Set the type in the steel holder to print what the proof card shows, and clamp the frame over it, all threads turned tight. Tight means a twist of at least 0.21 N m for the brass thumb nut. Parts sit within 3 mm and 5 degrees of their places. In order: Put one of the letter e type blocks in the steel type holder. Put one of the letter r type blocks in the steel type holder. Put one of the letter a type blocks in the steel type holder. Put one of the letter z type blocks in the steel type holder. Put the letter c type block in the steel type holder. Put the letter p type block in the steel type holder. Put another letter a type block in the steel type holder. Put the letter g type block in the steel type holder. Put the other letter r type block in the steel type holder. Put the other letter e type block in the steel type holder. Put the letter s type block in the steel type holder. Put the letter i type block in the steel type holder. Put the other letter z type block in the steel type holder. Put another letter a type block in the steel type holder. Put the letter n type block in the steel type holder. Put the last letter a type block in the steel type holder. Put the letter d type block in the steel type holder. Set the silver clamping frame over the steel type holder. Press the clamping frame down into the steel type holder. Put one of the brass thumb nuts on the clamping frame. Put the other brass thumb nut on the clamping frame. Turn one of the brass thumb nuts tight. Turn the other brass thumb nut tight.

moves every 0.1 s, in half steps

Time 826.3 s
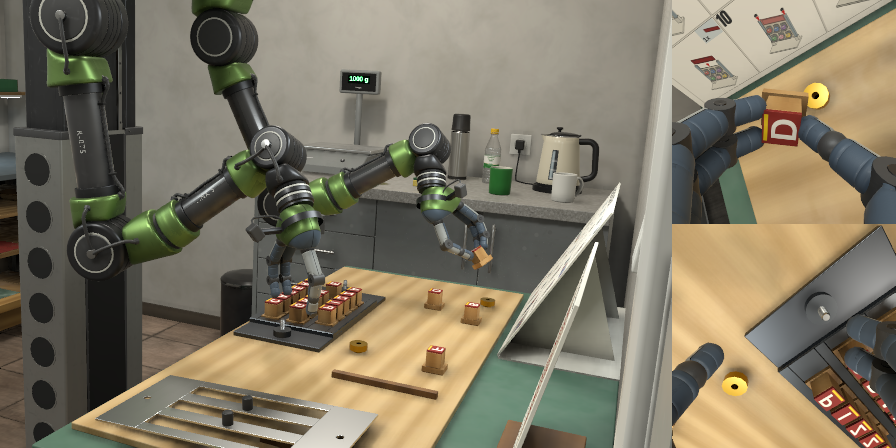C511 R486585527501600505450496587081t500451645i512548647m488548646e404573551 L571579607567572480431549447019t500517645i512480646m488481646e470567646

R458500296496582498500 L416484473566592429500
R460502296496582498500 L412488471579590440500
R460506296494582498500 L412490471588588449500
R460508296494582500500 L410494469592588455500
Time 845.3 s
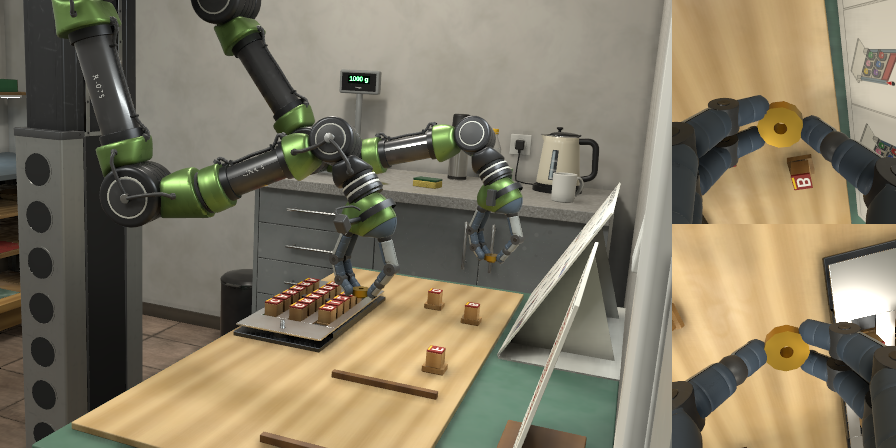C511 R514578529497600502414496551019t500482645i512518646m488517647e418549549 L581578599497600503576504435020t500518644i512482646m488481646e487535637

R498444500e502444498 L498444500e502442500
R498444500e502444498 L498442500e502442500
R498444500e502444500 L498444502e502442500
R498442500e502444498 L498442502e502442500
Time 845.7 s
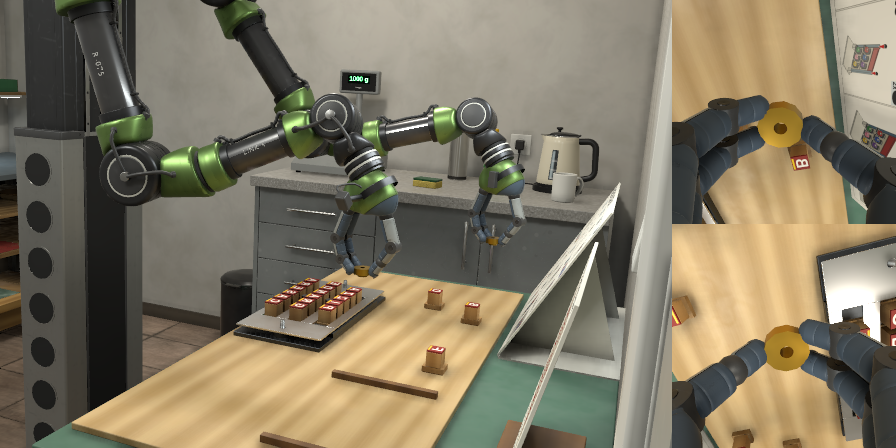C511 R514569529497600502414496551019t500482645i512518646m488517647e418540549 L581569599497600503576504435020t500518644i512482646m488481646e487526637

R498444500e502444500 L498444502e502442500
R498442500e502444500 L498442500e502442498
R498444500e502444500 L498442500e502442498
R498444500e502444500 L498444500e502442498
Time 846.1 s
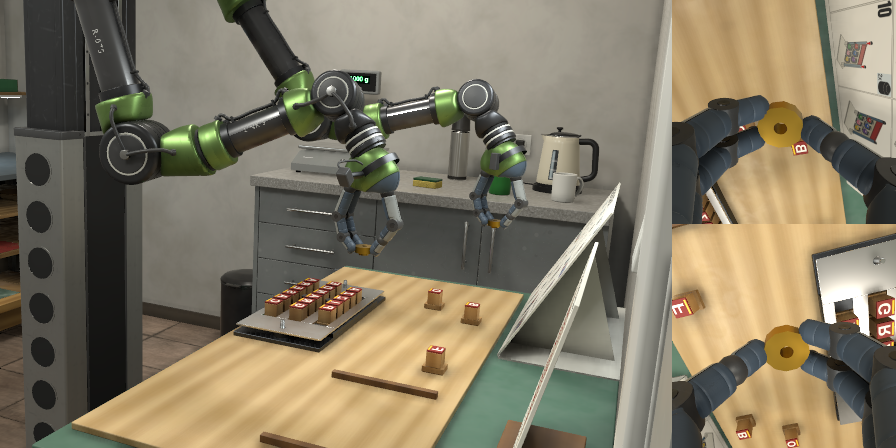C511 R514560529497600502414496551019t500482645i512518646m488517647e418531549 L581560599497600503576504435020t500518644i512482646m488481646e487518637

R498452500e500444500 L496450500e502442500
R498462502e498452500 L496462500e500450500
hold
hold
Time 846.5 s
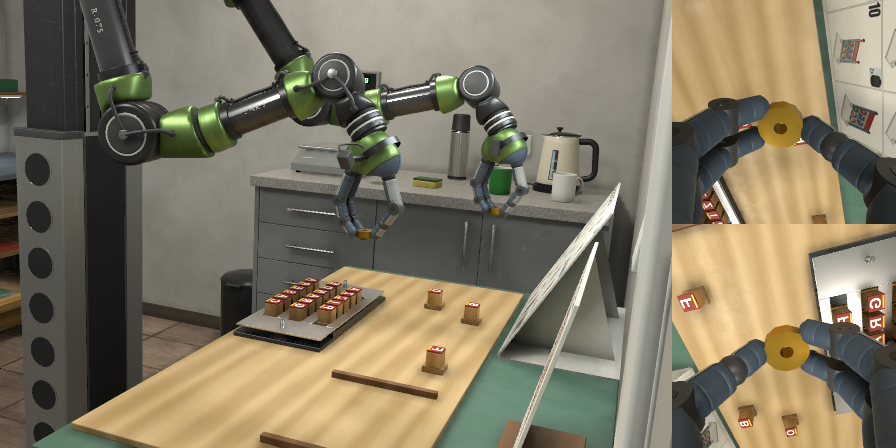C511 R514555529497600502414496551019t500482645i512518646m488517647e418523549 L581555599497600503576504435020t500518644i512482646m488481646e487510637

hold
hold
Lt500489497m500511496 B499500500
B492500500
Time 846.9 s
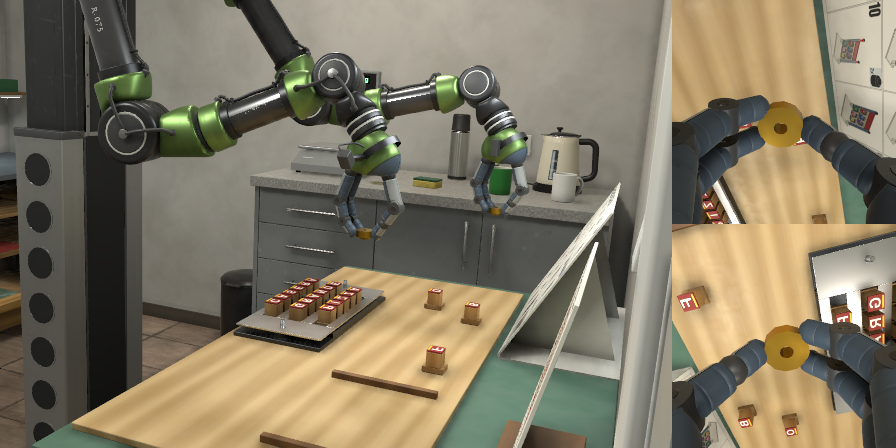C511 R514555529497600502414496551019t500482645i512518646m488517647e418523549 L581555599497600503576504435020t500519645i512482646m488481646e487510637

R496496500 B478500500
B463500500
B451501500
B445501500
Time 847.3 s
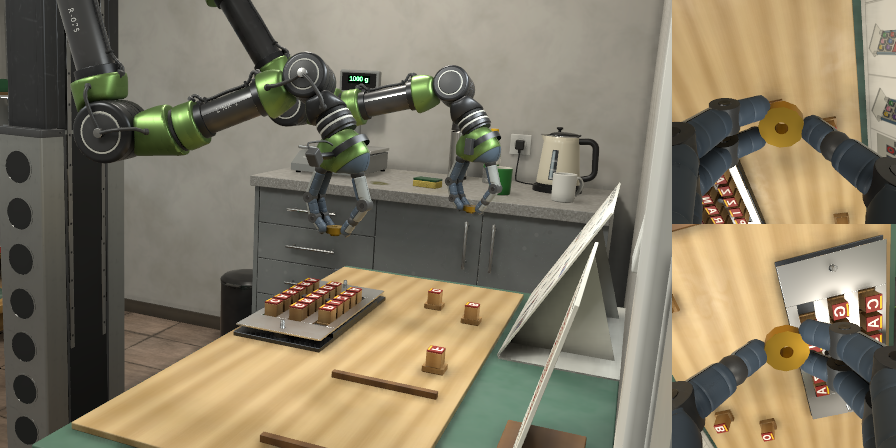C511 R498555535497600502414496551019t500482645i512518646m488517647e404523554 L566555606497600503576504435020t500519645i512483646m488482646e474510643

B446501500
B454500501
B467500501
B484500500
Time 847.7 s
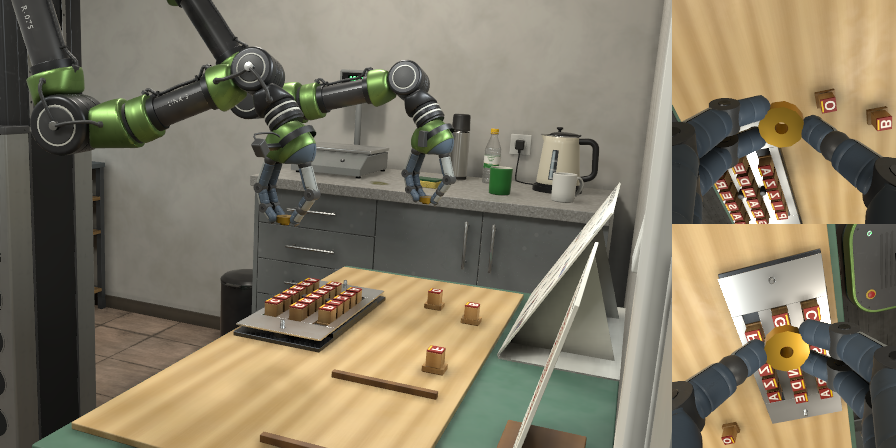C511 R480554543497600502414497550019t500482645i512518646m488517647e387523562 L547554614498600502576503435020t500519645i512483646m488482646e457509650

Rt500511496i500489496m500487495
hold
hold
hold
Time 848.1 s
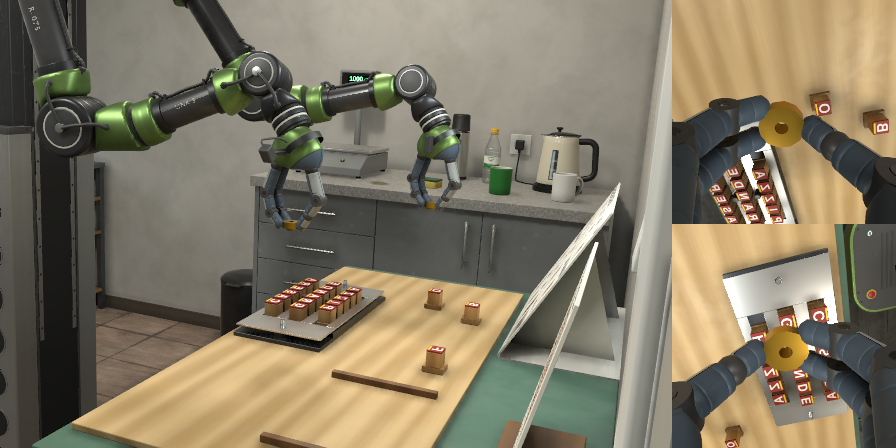C511 R484556542496600502414496551019t500481645i512518646m488517647e387523562 L551556612497600503576504435020t500519645i512483646m488482646e456509650

hold
hold
hold
hold
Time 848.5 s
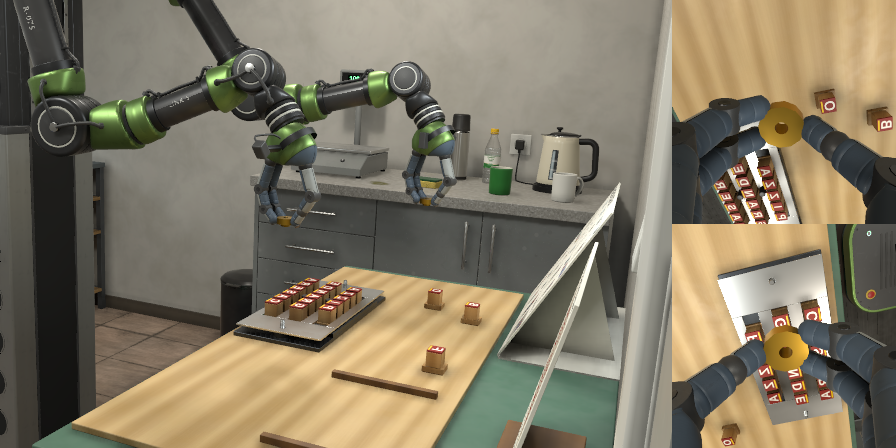C511 R481554543497600502414497551019t500481645i512518646m488517647e386523563 L548554613498600503576503435020t500519645i512483646m488482646e455510651

hold
hold
hold
hold
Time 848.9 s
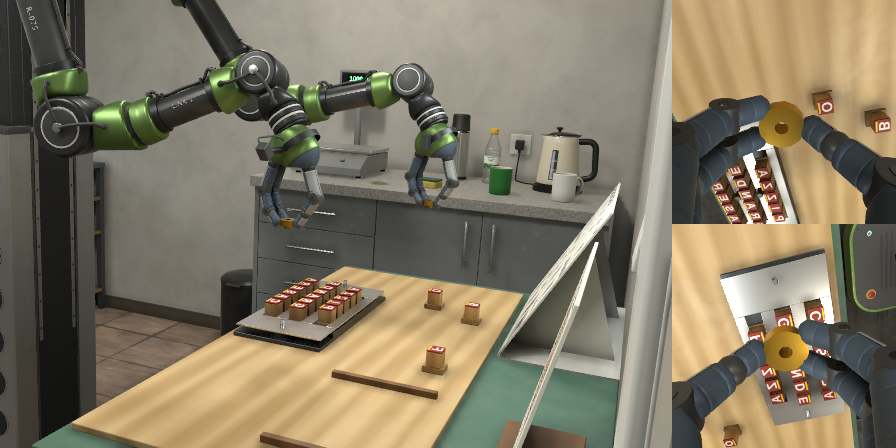C511 R482555542497600502414496551019t500481645i512518646m488517647e386523562 L549555613497600503576504435020t500519645i512483646m488482646e456510651

R494508500500498500500 L484500499
R496526496500494500500 L470510494
R497566490500488500500 L433534483
R497606484500482500500 L394560472
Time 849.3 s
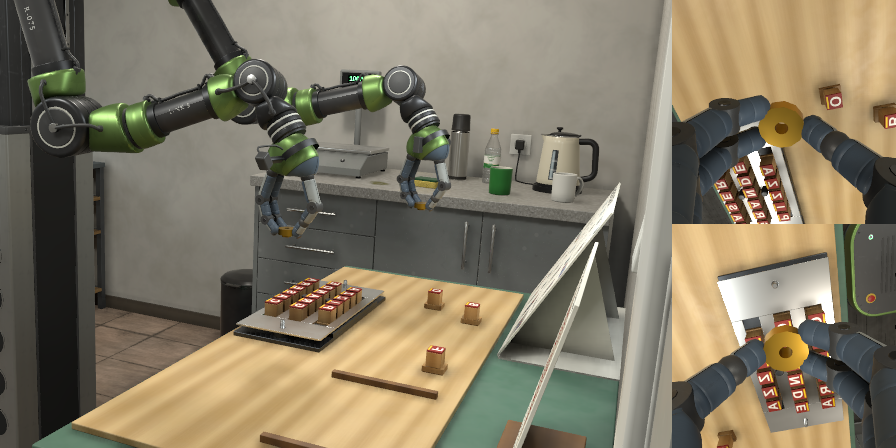C511 R482561542496600502412496547019t500481645i512518646m488517647e385523562 L544558612497600503576504435020t500519645i512483646m488482646e452512651

R495634482500478498500 L358588465500498500500
R493640481500478498500 L339606459
R491614487500484498500 L340616462
R493580491500490498500 L356614467
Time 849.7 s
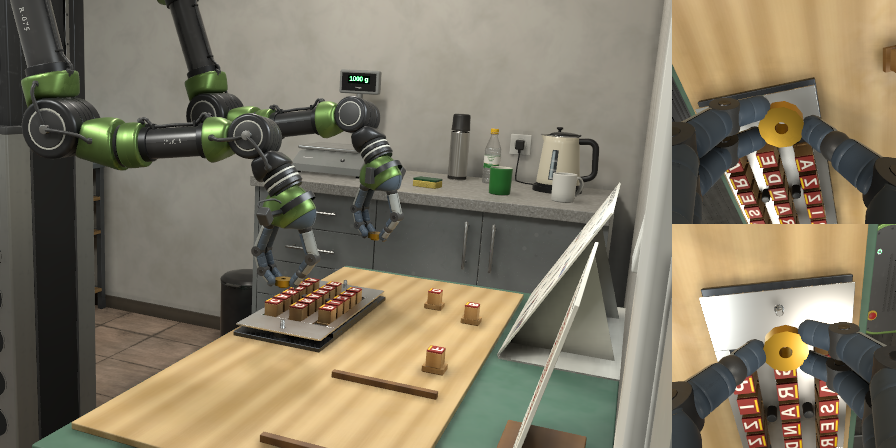C511 R481581539496600502407496537019t500481645i512518646m488517647e382524562 L520574606498600503576504435020t500519645i512483646m488482646e433521654

R496542496 L394590476
L431562485
L465532491
hold
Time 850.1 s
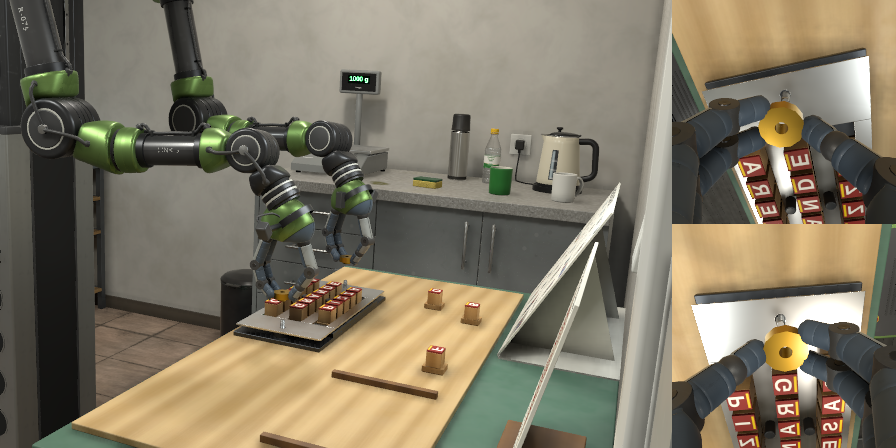C511 R481585539497600502407496536019t500481645i512518646m488517647e382524562 L509585603498600503576504435020t500519645i512483646m488482646e422524657

L492504499
hold
hold
hold
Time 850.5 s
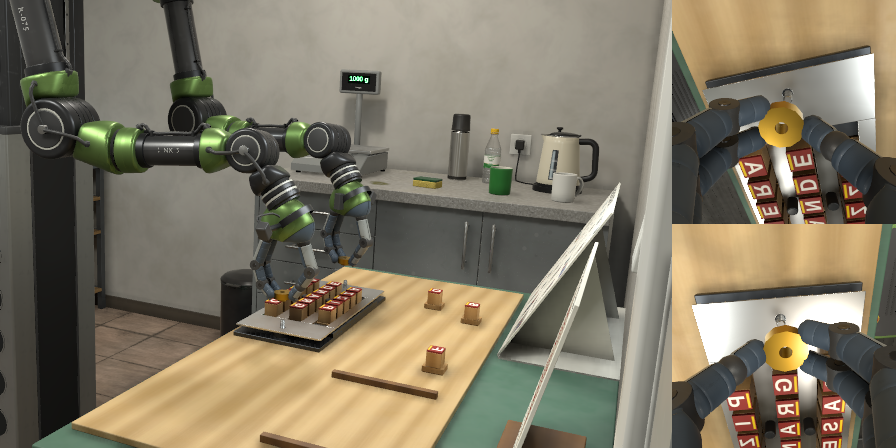C511 R481585539497600502407497536019t500481645i512518646m488517647e382524562 L508585603497600503576504435020t500519645i512483646m488482646e422524658

R500516500 L502514500498498500500
R502532498498498500500 L504530500
R502540498 L504540500
R502538498 L502538500
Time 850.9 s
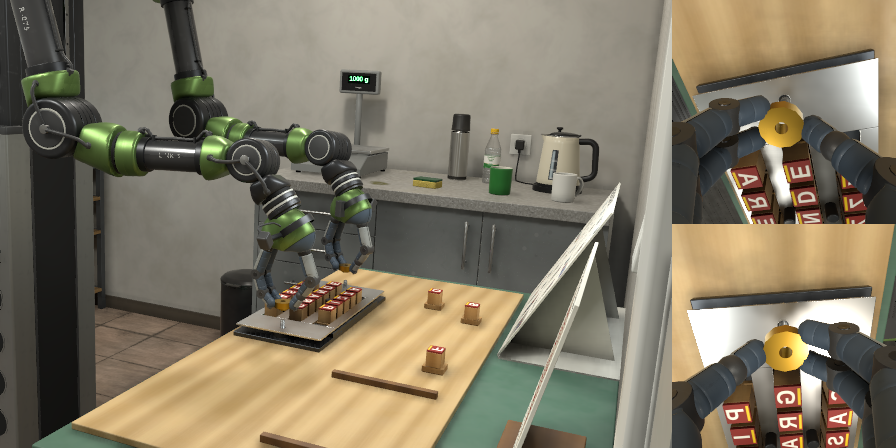C511 R482589538497600501407497536019t500481645i512518646m488517647e383524562 L509589603497600502577503436020t500519645i512483646m488482646e422524657

R500532500500500500500 L500532500
R498526502 L498526500
R496524502 L496524502
R498520502 L498520502
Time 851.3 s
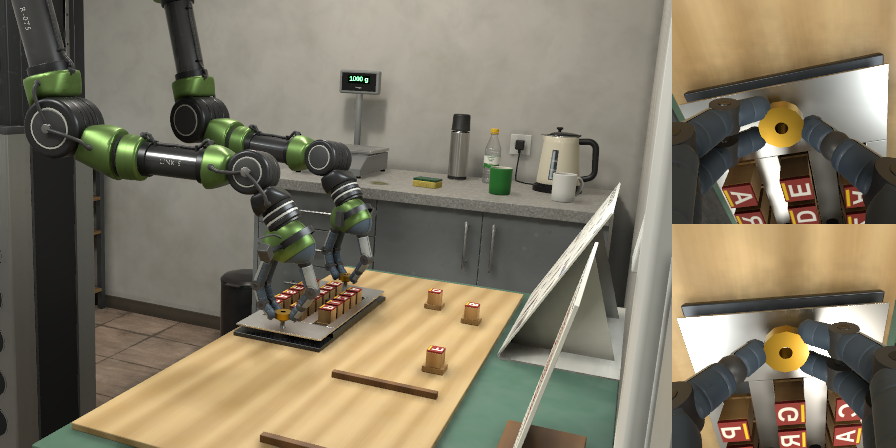C511 R482594538497600501407497536019t500481645i512517646m488517646e383524562 L509594603497600502577503436020t500519645i512483646m488482646e423524657

R498516500 L498514502
hold
hold
R498498500
hold
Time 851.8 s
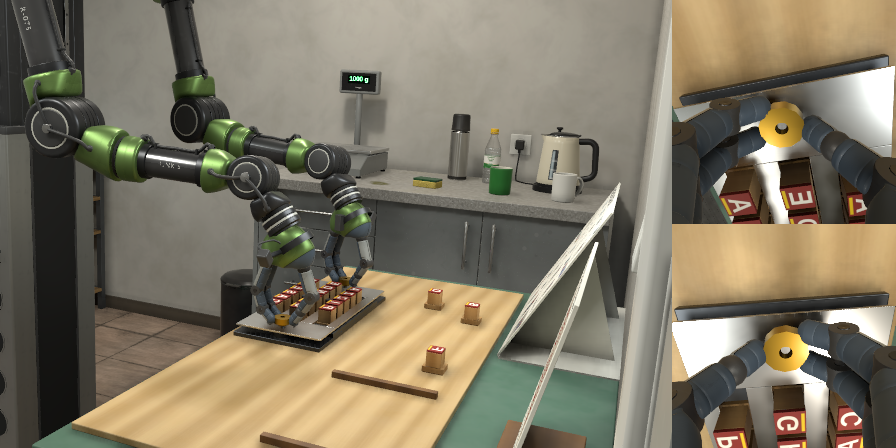C511 R482596538497600501407497536019t500481645i512517646m488517647e384524561 L509596603497600502577503436020t500519645i512483646m488482646e423524657

hold
R500498498500518500500 L500498500500518500500
R500496496500540500500 L500496498500540500500
R500496496500574500500 L498496498500574500500
R500496496500602500500 L498496496500604500500
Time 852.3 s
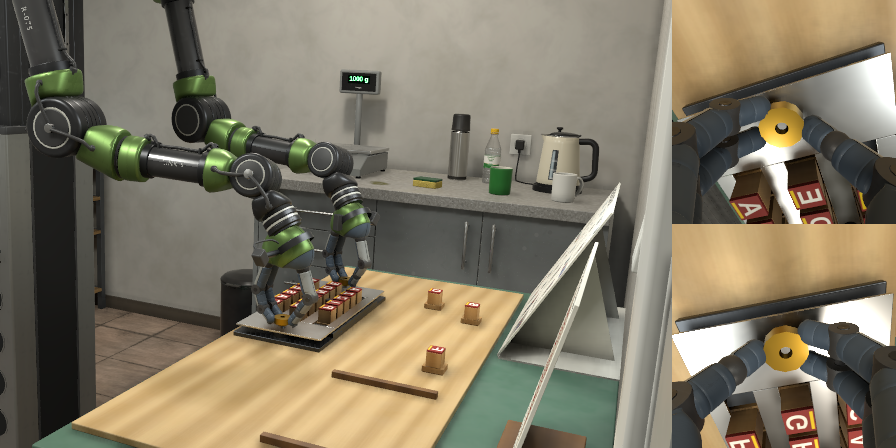C511 R482596538497600502414496551019t500481645i512517646m488517647e385523562 L509596603497600503565504424020t500519645i512483646m488482646e425523657

R498496496498628500500 L496496496500630500500
R496496496498646500500 L496496498498648500500
R496494496496656500500 L494496500498656500500
R494496498496662500500 L494496500496660502500
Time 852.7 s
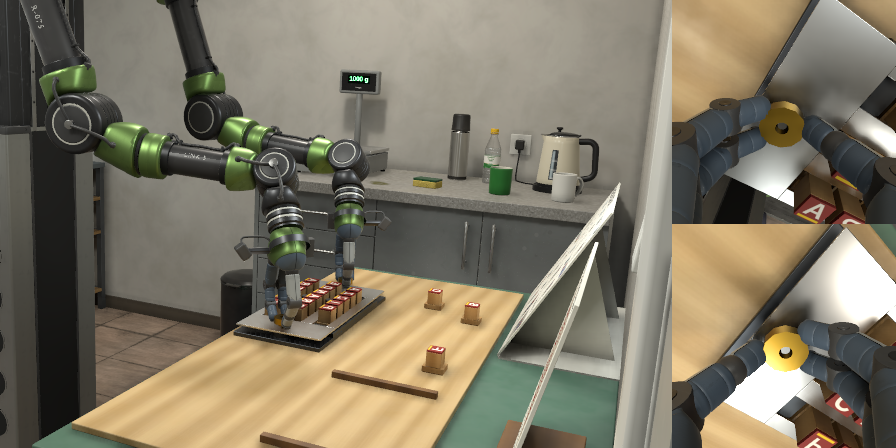C511 R482596538498600505471495595019t500481645i512517646m488517647e393521562 L508596603500600505496505400020t500519645i512483646m488482646e432521655

R494496498496662500500 L494496502498662502500t500488495i500510496m500509497
R494496500498662500500 L494496502498662502500
R494494500500662502500 L494494504500664502500
R494494502500662502500 L494494504500662504500
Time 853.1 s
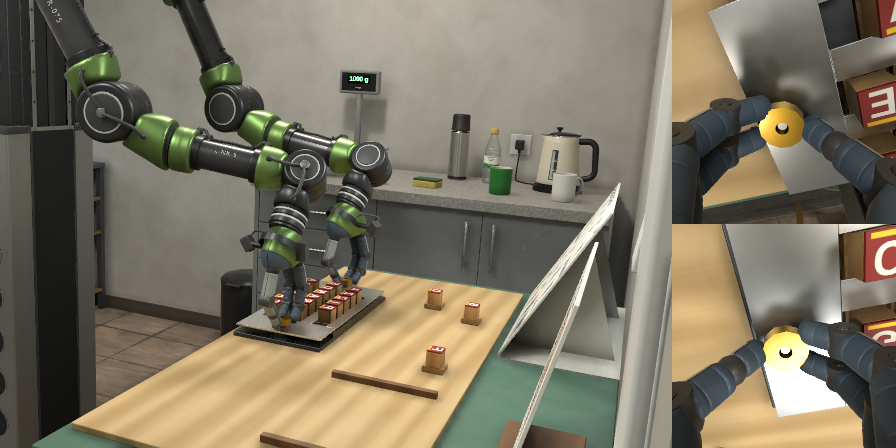C511 R481596538503600504555495583019t500481645i512517646m488517647e406515561 L508596603504600502421505439020t500519645i512483646m488482646e444515649

R494496502500662504500 L494494504502662504500
R494496502500662502500 L496494504502662504500
R496494504500662502500 L496494506502662502500
R496494504502662502500 L498494506502662502500
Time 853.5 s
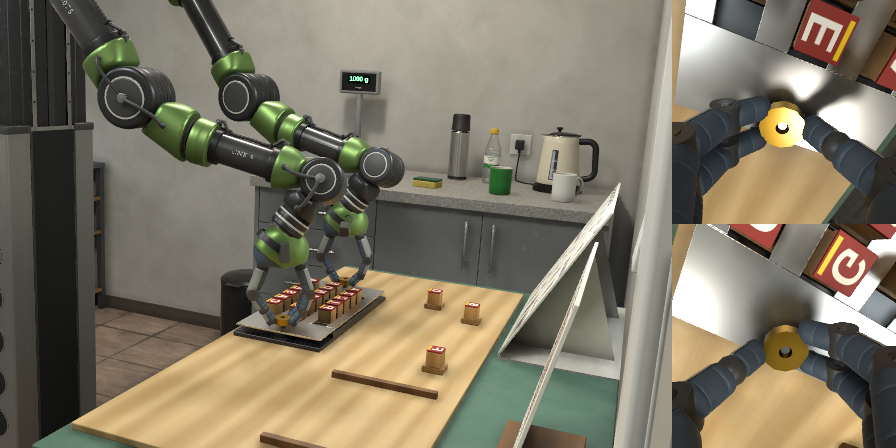C511 R481596538505600500599495510019t500481645i512517646m488517647e416509556 L508596603504600499403504523020t500519645i512483646m488482646e452509641

R496494504502662502500 L498494506502662500500
R498494504502662500500 L498494506502662500500
R498494504502662500500 L500494506502662500500
R500494504502662500500 L500494506502662500500
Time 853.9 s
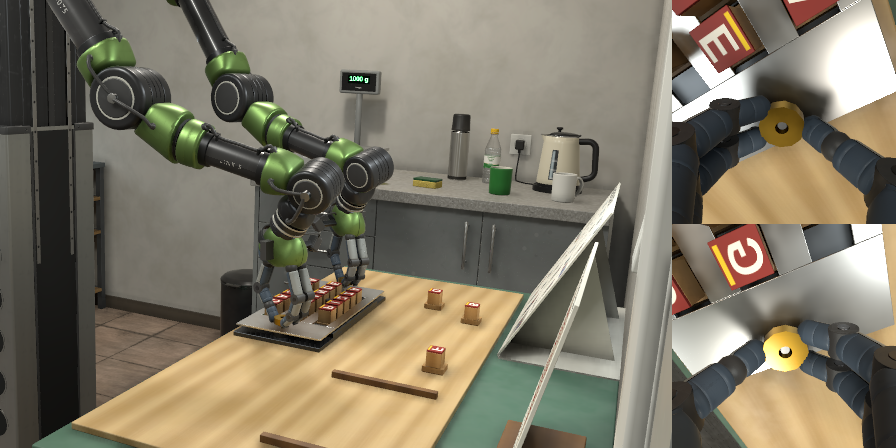C511 R481596539503600497578496438019t500481645i512517646m488517647e413510551 L508596603503600496447505584020t500519645i512483646m488482646e447510638

R500496504502662500500 L502494504504662500500
R500494504502662500500 L502494504504662498500
R502494502502662498500 L502494502502662498500
R502494502502662498500 L502494502502662498500
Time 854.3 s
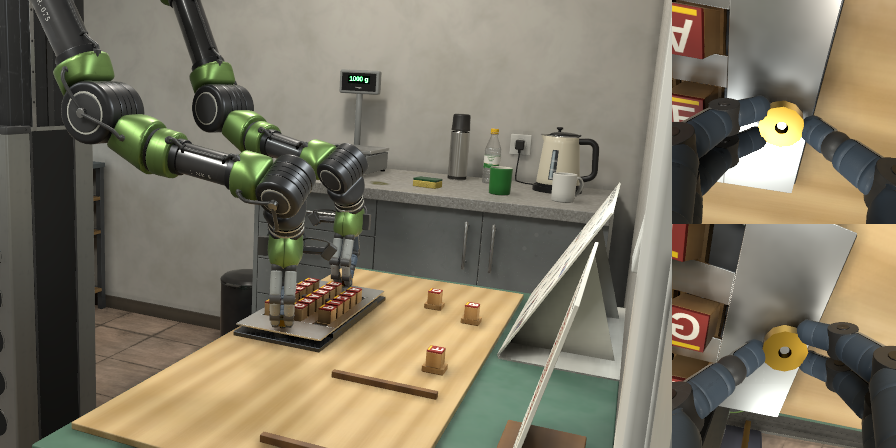C511 R481596539499600495491495401019t500480645i512517646m488516647e401517552 L509596603498600496542505591020t500519645i512483646m488482646e437517642

R504494502502662498500 L504494500502662498500
R504494500500662498500 L504494500500662498500
R504496500500656496500 L502494500500656498500
R502496500500648496500 L502496498498648496500
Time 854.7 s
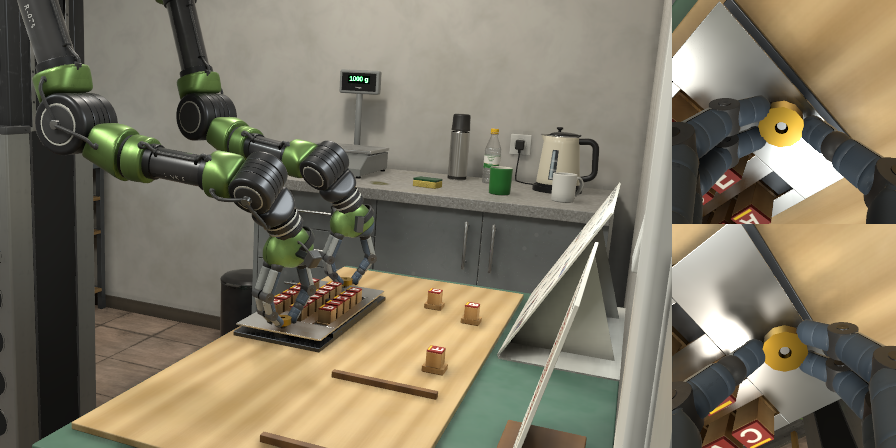C511 R482596539495600497418495444019t500480645i512517646m488516647e389522557 L509596603495600499597505526020t500519645i512483646m488482646e427522651

R502496498500628494500 L500496500498626496500
R500498498500600496500 L498498500498600496500
R500498500500568496500 L498498500498566496500
L498498500498536498500
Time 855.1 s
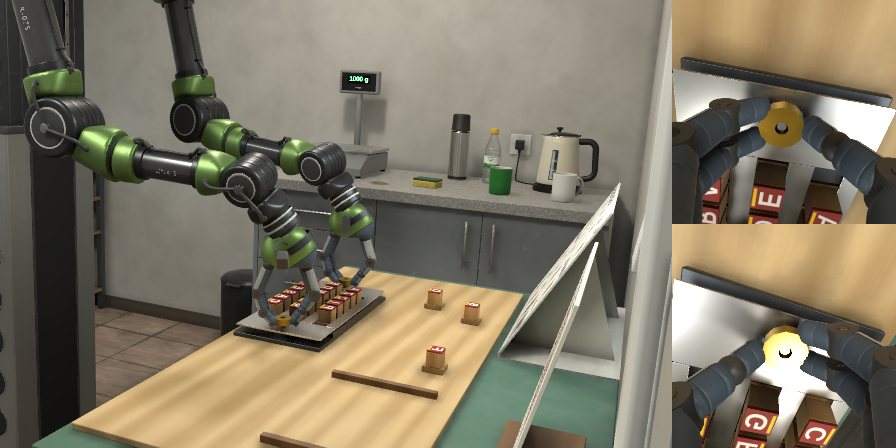C511 R482596538496600500400496497019t500481645i512517646m488516647e384524560 L509596603497600502595504470020t500519645i512483646m488482646e423524655

hold
hold
hold
hold
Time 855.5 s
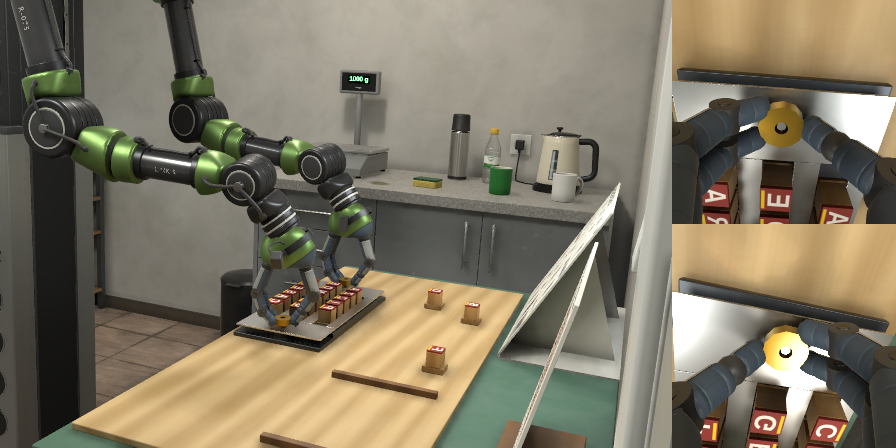C511 R482596538497600500400497508019t500481645i512517646m488517647e383524561 L509596603498600501591503460020t500519645i512483646m488481646e423524656

R500498500498496500500m500489496 L500496502500496502500t500489497i500510497
R500494500500482502500t500505499i500495499m500495499 L500494502500482502500t500495499i500505499m500505499
R502492500500460502500t500499500i500500501m500499500 L502492502500460502500t500501500i500499500m500499500
R502488502500424502500t500498500i500501500m500501500 L502490502500424502500t500502500i500499500m500499500
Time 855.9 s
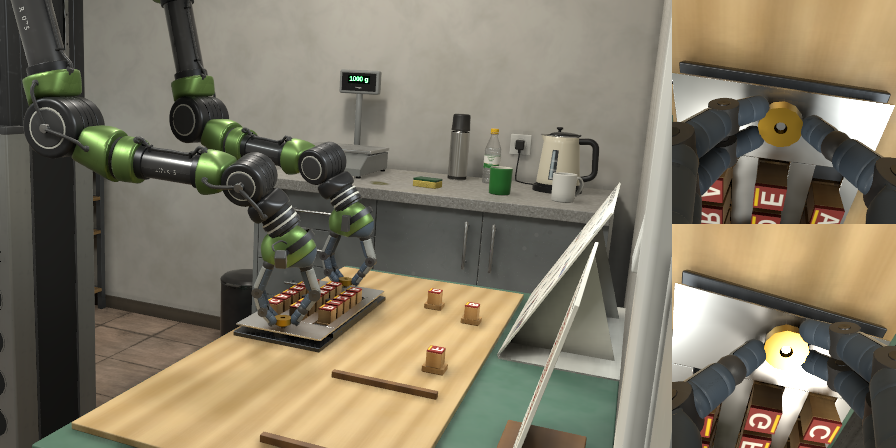C511 R482596538496600500400496497022t500480645i512519647m488518647e384524560 L509595603497600501596503471022t500520645i512481647m488479647e423524656

R502488504500392500500t500497499i500502499m500502499 L502488504500392500500t500503499i500497499m500498499
R500486504500364500500t500496500i500503499m500503499 L500488504500366500500t500504499i500496499m500498499
R498488504502348498500t500495500i500506499m500506499 L498488502500350498500t500505500i500494500m500496500
R496490506504340498500i500505500 L496490504500342498500
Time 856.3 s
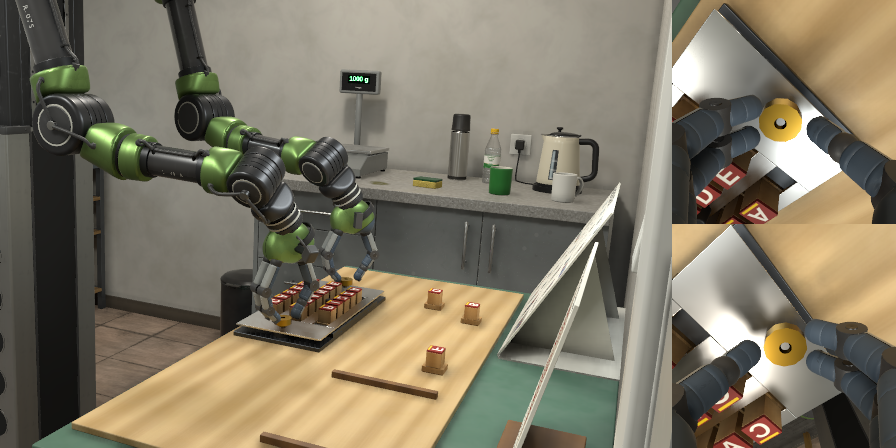C511 R482594538497600496426495433031t500475645i512523646m488523647e389522557 L509594603496600498592505540031t500524645i512477646m488476646e427522651

R496492506504338498500 L496492504502338498500
R494494506504336500500 L496494506502338498500
R494496506504336500500 L494496506504338500500
R492496505504336502500 L494496506504338502500
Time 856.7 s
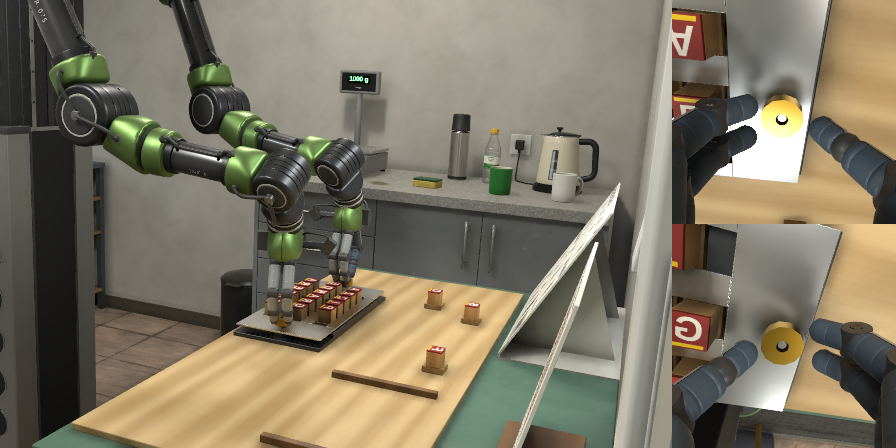C511 R482594538501600495505495400035t500474645i512525646m488526646e401517552 L509593604500600495528505596034t500526645i512475646m488475647e436517643

R494496506502338502500 L494496504502338502500t500501500
R494496504502338504500 L492496501502338502500
R494496502502338504500 L492496501502338502500
R494496502502338504500 L492496501502338502500
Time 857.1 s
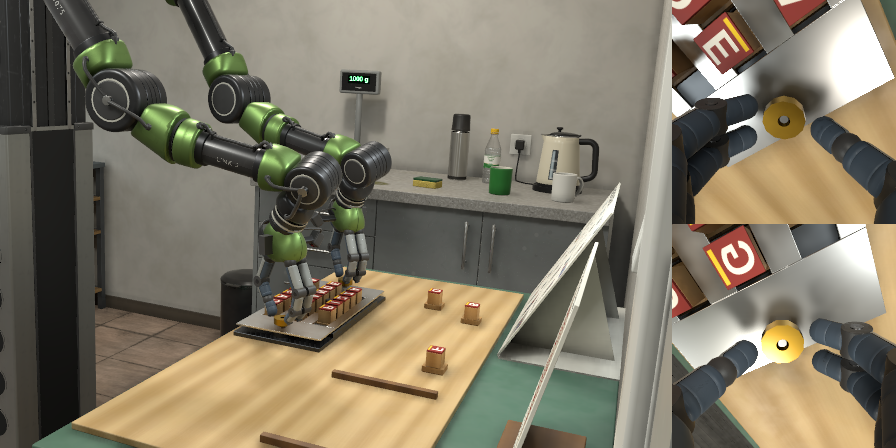C511 R481594538504600498581495441035t500474645i512525646m488526646e413510551 L508593603503600497443505582035t500527645i512475646m488475647e447511638

R492496501500340504500 L494496502502338504500
R494496500500340502500 L494496502500338504500
R494496500500338502500 L494496500500338502500
R496496498500338502500 L496498500500338502500
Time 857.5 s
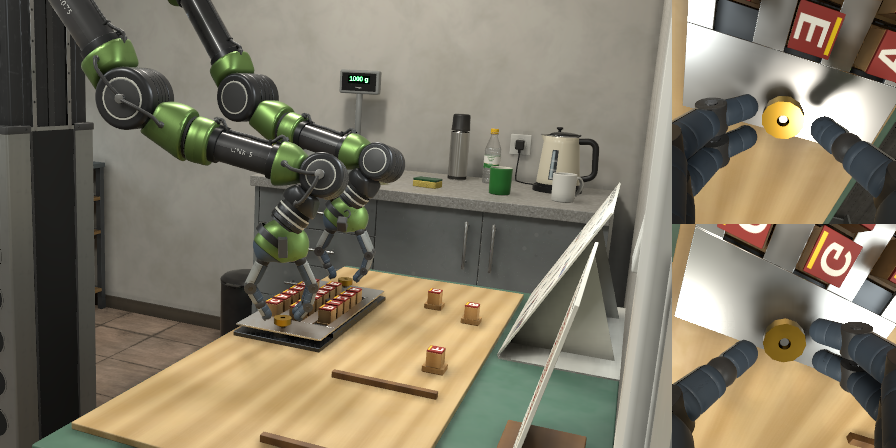C511 R481594538505600502597495525035t500474645i512525646m488526646e415510556 L508593603504600500400504508035t500527645i512475646m488475647e451510641

R496496498498338502500 L496498498500338502500
R498496498498338502500 L496496498498338502500
R498498498496338502500 L496496498498338502500
R498498498496338500500 L498496498498338500500
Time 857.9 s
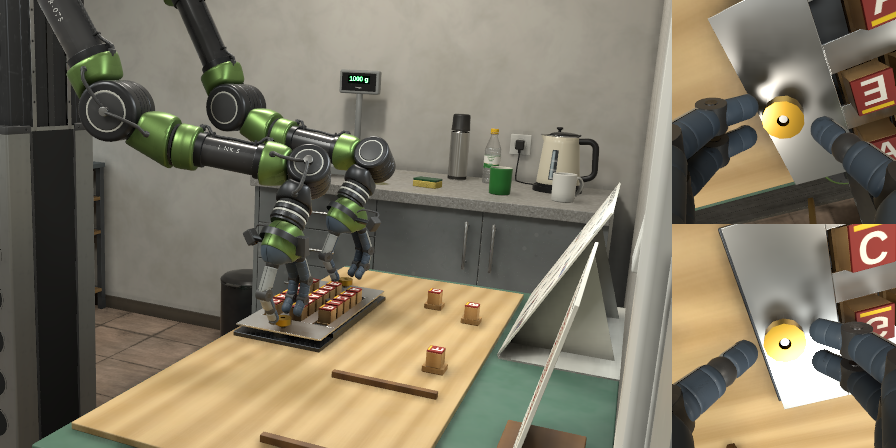C511 R482593538501600505542495590035t500474645i512525646m488526646e406515561 L508593603503600504430504428035t500527645i512475646m488475647e444516649

R500496498498338500500 L500498496498338500500
R500496498498338500500 L500498496498338500500
R502496498498338498500 L502498498498338500500
R502500498498344498500 L502498498498344498500
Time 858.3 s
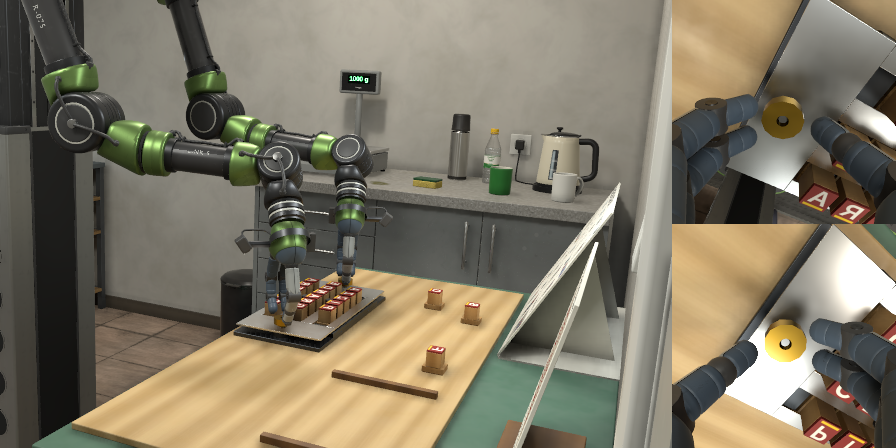C511 R482593538497600504457495590035t500474645i512525646m488526646e393521562 L509593603498600505512505401035t500527645i512475646m488475647e432521655

R502500500498352496500 L502500500498352496500
R500506500498376496500 L500504500498374496500
R498510502498404496500 L498510502498402496500
R498510500498438496500 L498510500498438496500
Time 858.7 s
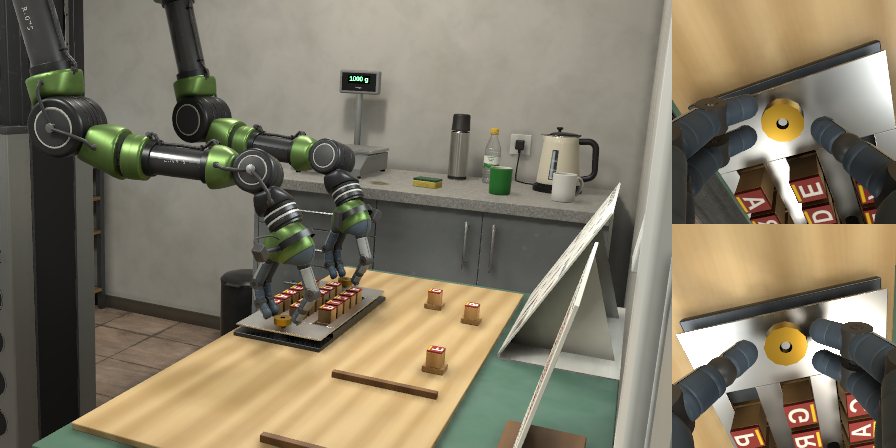C511 R482594538496600502413495549035t500474645i512525646m488526646e385523562 L509594603497600503567504426035t500527645i512475646m488475647e424523657

L498506500498468498500
R498502500500486498500
L498500502
hold
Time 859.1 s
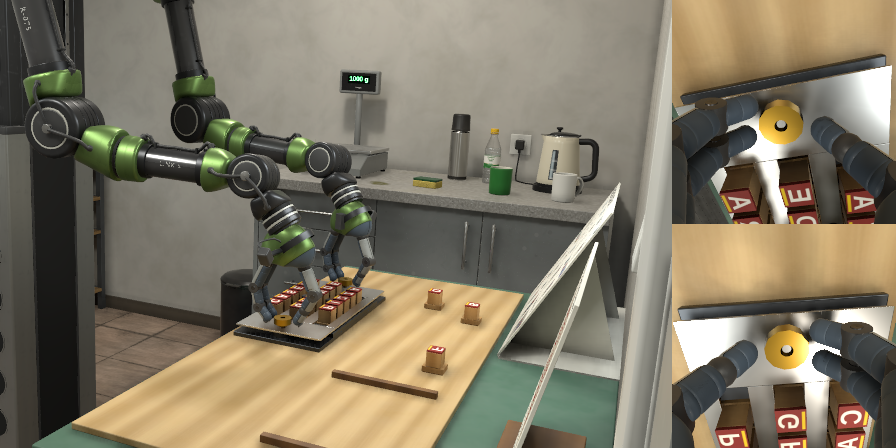C511 R482595538497600501406497535035t500474645i512525646m488526646e384524561 L509595603497600502577503436035t500527645i512475646m488475647e423524657

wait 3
Rt500504500i500496500m500494500 L498500502t500494500i500504500m500505500
R498500502m500490500 L498502502t500491500
R498502502t500504500m500495500 Lt500496500i500505500m500505500
R498502500500502500500t500504500i500496500m500495500 L498502500500502500500i500504500m500505500
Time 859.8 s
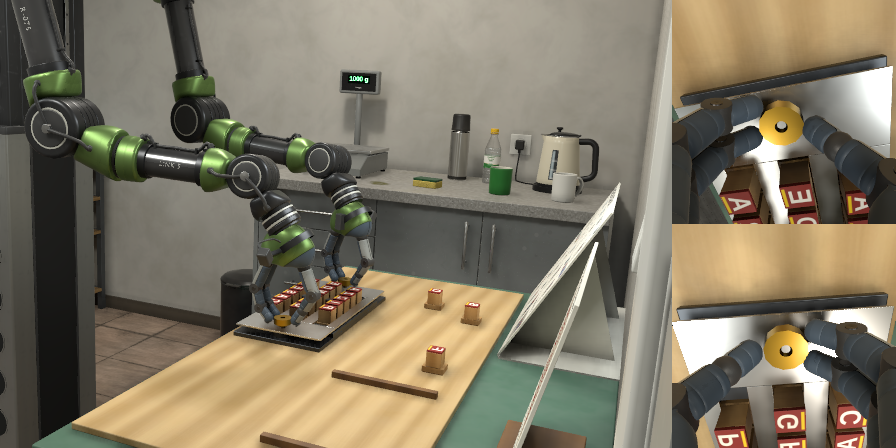C511 R482595538497600501407497535026t500477645i512522646m488520647e384524561 L509595603497600502577503436025t500521645i512478646m488479647e423524657

R500500500500518500500t500504501i500496501m500500499 L498500500500518500500t500502500i500504500m500505500
R500498498500540500500t500499501m500500499 L500498498500538500500t500500501i500499500m500501500
R500496498500572500500t500501500i500499500m500498500 L500496496500572500500t500494499i500502499m500503499
R500496496500602500500t500506497i500497498m500493498 L500496496500602500500t500492498i500505499m500505498
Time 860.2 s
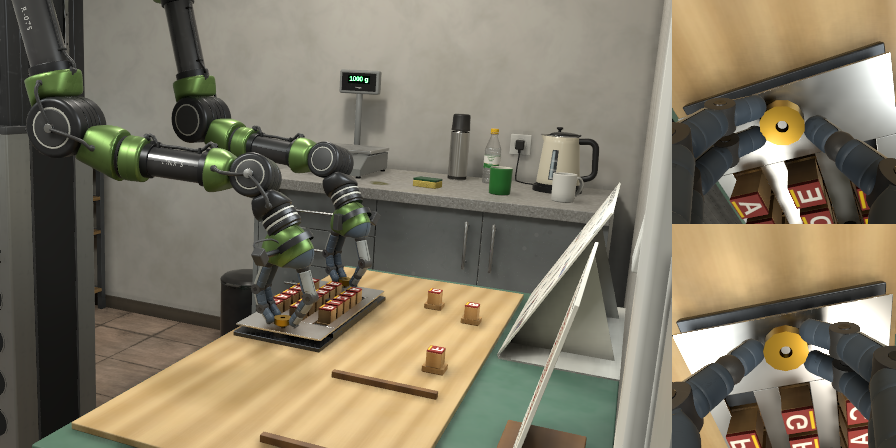C511 R482596538497600502414496551024t500478646i512518647m488520646e385523562 L509595603497600503565504424023t500521646i512480646m488482647e425523657

R500496496500628500500t500510496i500495497m500491498 L498496496500630500500t500495498i500504499m500504498
R498498496498646500500t500507497i500497498m500493498 L496496498498646500500t500495498i500505498m500504498
R496496498498656500500t500507498i500496499m500492498 L496496500496656500500t500494498i500506498m500505498
R496496498496662500500t500508498i500495499m500491498 L494496500496660502500t500493497i500507498m500506498
